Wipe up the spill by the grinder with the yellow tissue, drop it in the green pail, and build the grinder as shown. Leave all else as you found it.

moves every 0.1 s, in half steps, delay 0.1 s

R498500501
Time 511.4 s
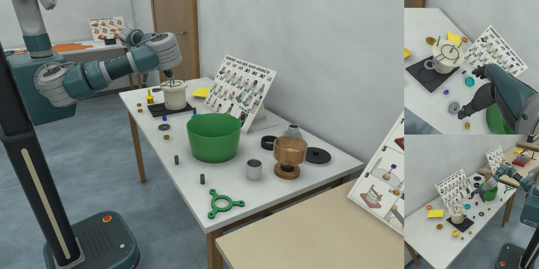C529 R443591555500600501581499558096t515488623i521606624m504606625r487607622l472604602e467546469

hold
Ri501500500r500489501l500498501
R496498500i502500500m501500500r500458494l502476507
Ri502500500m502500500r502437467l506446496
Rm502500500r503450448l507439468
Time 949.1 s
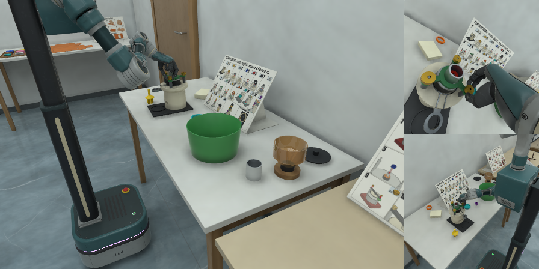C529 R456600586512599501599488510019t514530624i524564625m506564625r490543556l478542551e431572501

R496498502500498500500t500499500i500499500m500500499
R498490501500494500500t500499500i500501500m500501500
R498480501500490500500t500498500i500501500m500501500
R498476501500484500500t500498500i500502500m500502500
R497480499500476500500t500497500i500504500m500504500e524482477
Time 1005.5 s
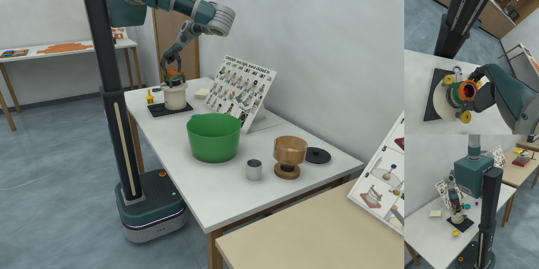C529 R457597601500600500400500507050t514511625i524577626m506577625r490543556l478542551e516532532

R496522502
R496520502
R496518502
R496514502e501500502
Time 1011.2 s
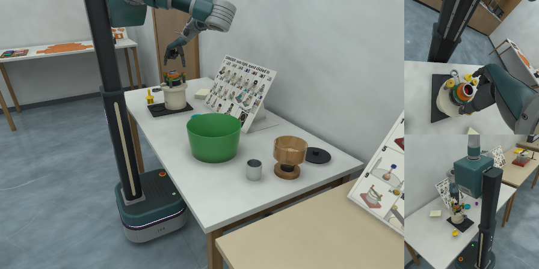C529 R465587593490599500406490531058t515497625i515596626m506543574r490541566l479539559e513525511

R576526424492556524500t500498500i500502500m499500500r500500501l500500501
R577532423489556523500m500500501l500500501
R576538424488556524500t500494499r500500502
R571550428485554523500t500498499i500502499
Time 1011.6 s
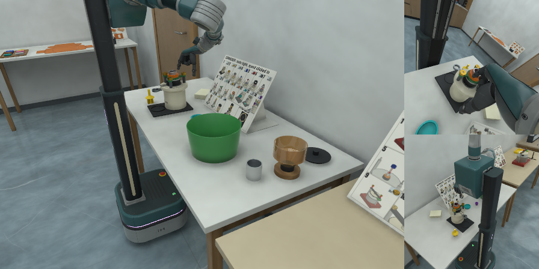C529 R482594576472596502429478567060t515496625i515598626m506543574r490541566l479539560e501521489

R565562433481554525500
R556578442479554524500
R547592451476552523500e495520503
R533602463474550524500
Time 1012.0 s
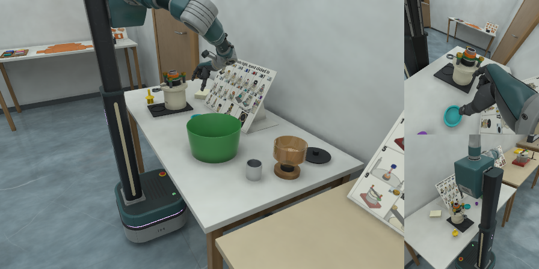C529 R493607564457590503460478589060t515495624i515598625m506543574r490541566l479539560e496522484

R524606477473548523500
R512608487473546523500
R505600493472540521500
R501580497480528513500
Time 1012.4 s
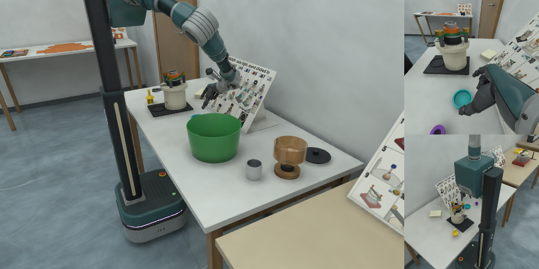C529 R497631559440580504500495600060t515495624i515598625m506543574r490541566l479539560e497534491

R498556501489514505500
R496528502
R498508501497502499500
hold
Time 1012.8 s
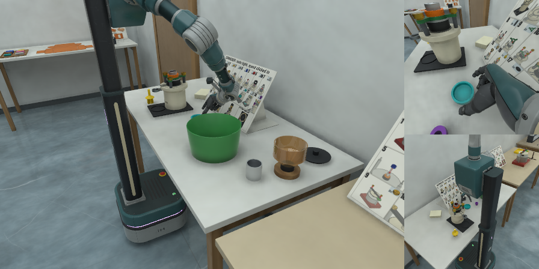C529 R497639560438578504507500600060t515495624i515598625m506543574r490541566l479539560e496539494

hold
hold
hold
R490516503
R482532505502500499500t500501500i500498500
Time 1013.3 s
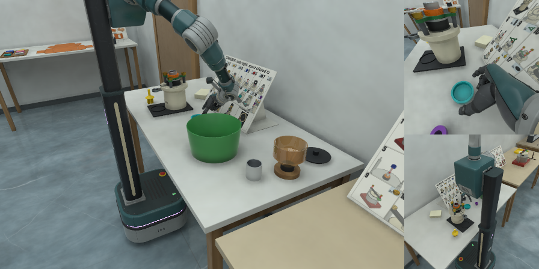C529 R497640559438579504507501600060t515495624i515598625m506543574r490541566l479539560e496540495

R476538506e483534511
R475532504t500501500e480532505
R477524503e484524504
R485516501
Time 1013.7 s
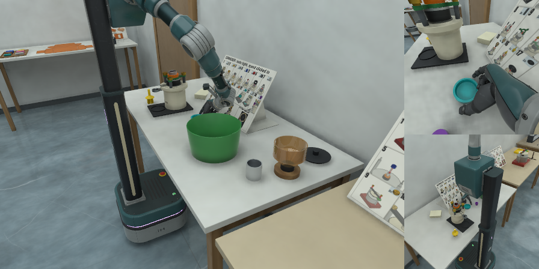C529 R492647560438579504507500600058t515497624i515596625m506543574r490541566l479539560e493546496

R492508502
Rt499501500
Ri499501500
Rt498501500
Rt498504500i499496500
Rt499506500i499495500
hold
Rt498507500i499493500
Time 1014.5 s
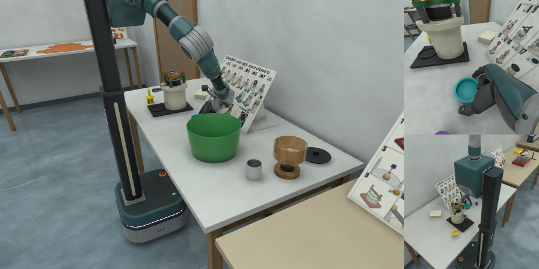C529 R492648561438579505507499600056t517499624i516596625m506543574r490541566l479539560e492546496

Rt498507500
Rt498508500i499492500
Rt498508501i499492501
Rt498508501i499491501
hold
